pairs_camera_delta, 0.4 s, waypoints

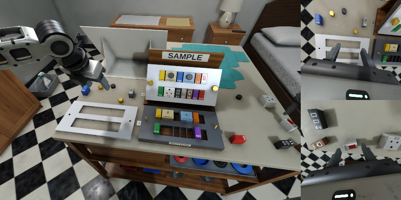R 579 79 533, 0 67 75, -21 -73 65, 62. L -191 -55 488, 9 38 92, 97 19 -18, 62. Base. Head -8 48. Camera 507, 0 -66 -75

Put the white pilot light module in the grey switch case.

R: position x=+0 y=+15 z=+17 rotation rx=+0.2 ry=+0.3 rz=+0.8 | L: position x=+0 y=+0 z=+0 | base forward=+0 left=+0 turn_left=+0.0
